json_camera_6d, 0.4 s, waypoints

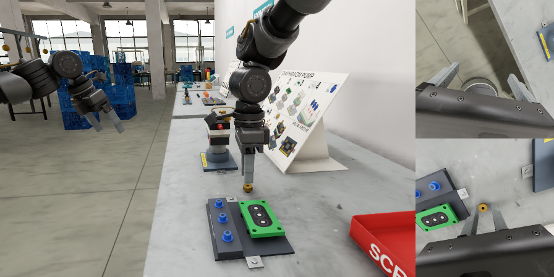R 93 84 581, 2 95 30, -1 -30 95, 31. L -307 -33 758, 34 78 52, 80 5 -59, 110. Base. Camera 298, -2 -96 -29
{"right": {"position": [0.093, 0.084, 0.581], "rotation": [-1.000, 0.026, -0.001, -0.009, -0.298, 0.954], "gripper": 0.031}, "left": {"position": [-0.307, -0.033, 0.758], "rotation": [0.488, -0.621, 0.613, 0.804, 0.049, -0.592], "gripper": 0.110}, "base": [0.000, 0.000, 0.000]}

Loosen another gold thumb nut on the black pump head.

{"right": {"position": [0.079, -0.009, 0.606], "rotation": [-0.612, -0.224, 0.759, 0.791, -0.198, 0.579], "gripper": 0.028}, "left": {"position": [-0.307, -0.033, 0.758], "rotation": [0.488, -0.621, 0.613, 0.804, 0.048, -0.592], "gripper": 0.110}, "base": [0.000, 0.000, 0.000]}
